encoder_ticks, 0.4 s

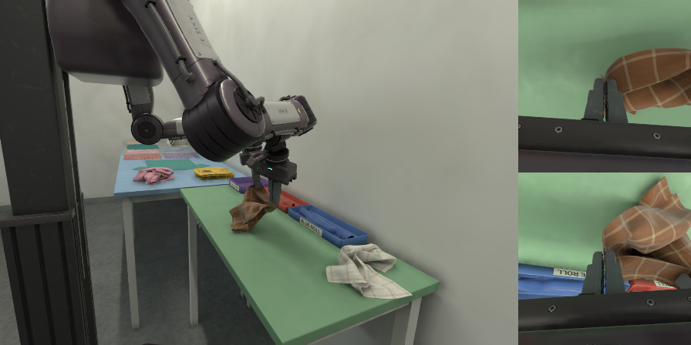R joints 21 24 -40 96 -73 -51 -91, 431 -52 135, 16 26 -95, -45 88 16, 2. L joints 4 1 -11 95 -68 -90 69, 442 95 137, 16 0 -99, -17 -98 -3, 2. Torso joints 871. Base. Camera 69 -702 365, 42 88 -21, 91 -42 3
2282,2326,1598,3135,1217,1465,1009,2,2097,2054,1922,3133,1278,1020,2830,2,871,0,0,2048

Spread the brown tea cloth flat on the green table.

2327,2357,1527,3249,1142,1439,1180,0,1996,2006,1970,3293,1282,954,2783,0,871,0,0,2048
